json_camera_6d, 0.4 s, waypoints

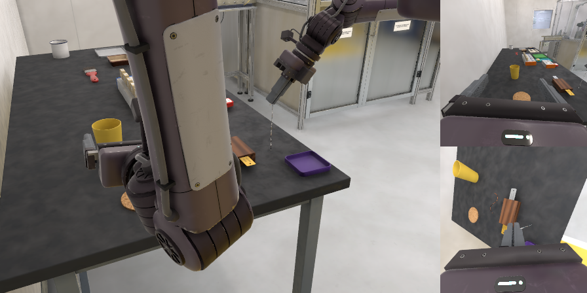R 136 -125 986, -56 76 34, 63 11 77, 2. L -144 -11 601, -39 -32 86, 92 -9 39, 110. Camera 1344, -2 -88 -47
{"right": {"position": [0.136, -0.125, 0.986], "rotation": [-0.547, -0.645, 0.534, 0.625, 0.109, 0.773], "gripper": 0.002}, "left": {"position": [-0.144, -0.011, 0.601], "rotation": [0.052, -0.942, -0.332, 0.918, -0.086, 0.388], "gripper": 0.110}}

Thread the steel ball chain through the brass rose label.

{"right": {"position": [0.136, -0.127, 0.985], "rotation": [-0.547, -0.645, 0.534, 0.626, 0.109, 0.772], "gripper": 0.006}, "left": {"position": [-0.144, -0.011, 0.601], "rotation": [0.052, -0.942, -0.332, 0.917, -0.086, 0.389], "gripper": 0.110}}
